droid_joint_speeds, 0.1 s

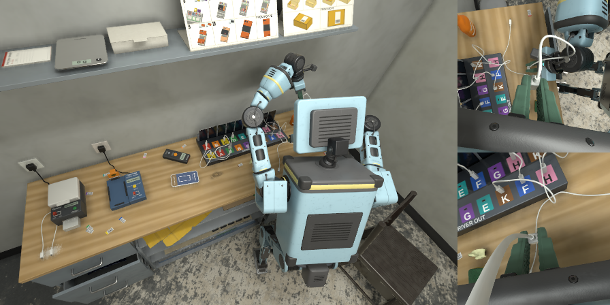R joints 135 18 -97 120 67 -78 97, 475 10 993, 55 17 -82, 18 -98 -8, 13. L joints 158 18 -85 61 135 -102 -33, 482 53 1317, -2 -42 -91, -100 4 1, 10. Torso joints 387. Base. Camera -433 529 2036, 61 -9 -78, -7 -100 6

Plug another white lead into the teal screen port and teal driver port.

[0.00, -0.01, 0.01, 0.01, 0.01, -0.02, 0.01, 1.00, 0.00, 0.01, 0.00, 0.01, 0.00, 0.00, 0.00, 1.00, 0.000, 0.000, 0.000, 0.00]
